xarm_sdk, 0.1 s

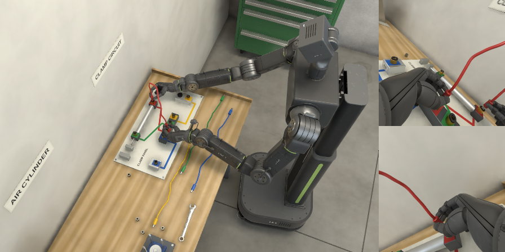R 739 -41 82, 51 83 -23, 85 -52 2, 8, tips 13 28 104, 20 49 105, 6 49 105, -9 36 47, -18 35 43. L 634 113 82, 62 -71 -32, -73 -67 7, 8, tips 13 -30 105, 20 -50 106, 6 -50 105, -9 -36 47, -19 -35 43. Base. Camera 344 1001 1600, 11 -51 -85, -98 -18 -1
right.set_servo_cartesian([738.8, -41.4, 81.8, 175.2, -76.9, 63.4])
right.set_gripper_position(88)
right.move_thumb(13.4, 28.4, 104.0)
right.move_index(20.0, 49.5, 104.8)
right.move_middle(5.8, 49.1, 104.8)
right.move_ring(-8.9, 36.1, 46.7)
right.move_little(-18.4, 35.0, 42.8)
left.set_servo_cartesian([633.6, 113.3, 81.5, 167.1, -70.7, -35.3])
left.set_gripper_position(80)
left.move_thumb(12.8, -29.6, 104.6)
left.move_index(19.9, -49.9, 105.6)
left.move_middle(5.6, -49.7, 105.2)
left.move_ring(-8.9, -36.2, 46.8)
left.move_little(-18.6, -35.1, 42.6)
base.move(0.0, 0.0, 0.0)

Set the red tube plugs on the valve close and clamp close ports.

right.set_servo_cartesian([739.3, -41.0, 77.6, 176.7, -76.7, 62.0])
right.set_gripper_position(0)
right.move_thumb(15.9, 50.9, 94.0)
right.move_index(18.0, 39.0, 100.8)
right.move_middle(4.3, 36.6, 98.3)
right.move_ring(-8.7, 35.9, 46.8)
right.move_little(-18.1, 35.0, 42.8)
left.set_servo_cartesian([634.2, 112.5, 76.7, 166.9, -70.7, -35.2])
left.set_gripper_position(0)
left.move_thumb(16.3, -53.6, 93.6)
left.move_index(17.4, -35.9, 100.1)
left.move_middle(4.6, -39.2, 99.7)
left.move_ring(-9.1, -36.5, 46.7)
left.move_little(-18.2, -35.1, 42.6)
base.move(0.0, 0.1, 0.0)
